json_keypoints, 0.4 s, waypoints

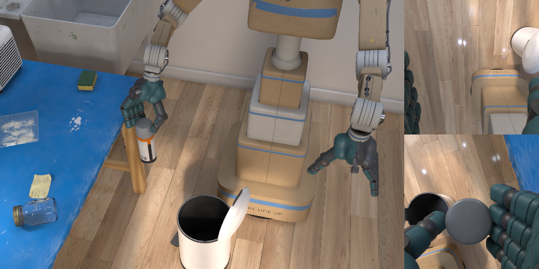R 495 -476 851, 37 -12 -92, -32 -95 0, 56, tips 0 -47 180, 43 35 184, 14 35 184, -14 35 184, -43 35 184. L 653 241 948, 0 0 -100, 0 -100 0, 156, tips 0 97 180, 43 -93 183, 14 -93 183, -14 -93 183, -43 -93 183. Camera 1622 20 2086, -66 -16 -73, -23 97 0
{"right": {"points": [450.9, -461.2, 961.5, 507.4, -439.7, 851.1, 483.0, -512.0, 850.8], "thumb": [0.0, -47.4, 179.6], "index": [42.7, 34.7, 183.7], "middle": [14.2, 34.7, 183.7], "ring": [-14.2, 34.7, 183.7], "little": [-42.7, 34.6, 183.7]}, "left": {"points": [653.2, 240.6, 1067.7, 653.0, 152.7, 947.5, 653.0, 329.1, 947.9], "thumb": [0.0, 96.6, 180.2], "index": [42.7, -93.4, 183.4], "middle": [14.2, -93.4, 183.4], "ring": [-14.2, -93.4, 183.4], "little": [-42.7, -93.4, 183.4]}}

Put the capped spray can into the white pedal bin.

{"right": {"points": [461.6, -400.0, 943.9, 510.3, -370.2, 834.0, 508.4, -431.3, 833.6], "thumb": [0.0, -25.5, 175.8], "index": [42.7, 24.7, 181.5], "middle": [14.2, 24.3, 181.5], "ring": [-14.2, 24.3, 181.5], "little": [-42.7, 24.7, 181.5]}, "left": {"points": [653.5, 241.0, 1067.7, 653.1, 153.1, 947.4, 653.1, 329.5, 947.9]}}
